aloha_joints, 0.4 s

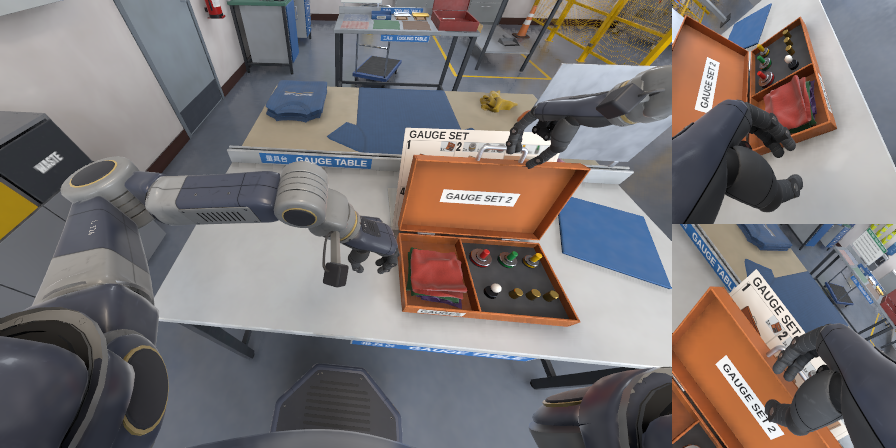R joints 73 102 -71 88 104 -67 -5, 530 -328 326, 10 1 -100, 91 40 9, 28, tips 15 25 124, 24 68 125, 6 68 125, -10 40 66, -22 39 59. L joints 28 85 -84 117 79 -62 15, 336 -44 178, 0 0 -100, -25 97 0, 26, tips 15 -26 124, 24 -67 125, 6 -68 125, -10 -40 66, -22 -39 60. Torso joints 552. Base. Head 5 52. Camera 108 5 606, 61 5 -79, 9 -100 0
[0.486, 1.489, -1.463, 2.047, 1.383, -1.079, 0.265, 0.27, 0.015, -0.026, 0.124, 0.024, -0.067, 0.125, 0.006, -0.068, 0.125, -0.010, -0.040, 0.066, -0.022, -0.039, 0.060, 1.282, 1.783, -1.234, 1.538, 1.814, -1.168, -0.095, 0.29, 0.015, 0.025, 0.124, 0.024, 0.068, 0.125, 0.006, 0.068, 0.125, -0.010, 0.040, 0.066, -0.022, 0.039, 0.059, 0.552, 0.000, 0.000, 0.000, 0.088, 0.908]

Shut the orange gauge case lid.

[0.486, 1.490, -1.462, 2.047, 1.385, -1.080, 0.264, 0.27, 0.015, -0.026, 0.124, 0.024, -0.067, 0.125, 0.006, -0.068, 0.125, -0.010, -0.040, 0.065, -0.021, -0.039, 0.059, 1.256, 1.783, -1.263, 1.558, 1.597, -1.058, 0.202, 0.29, 0.014, 0.025, 0.125, 0.024, 0.068, 0.125, 0.007, 0.068, 0.125, -0.010, 0.040, 0.066, -0.021, 0.039, 0.060, 0.551, 0.000, 0.000, 0.000, 0.088, 0.908]
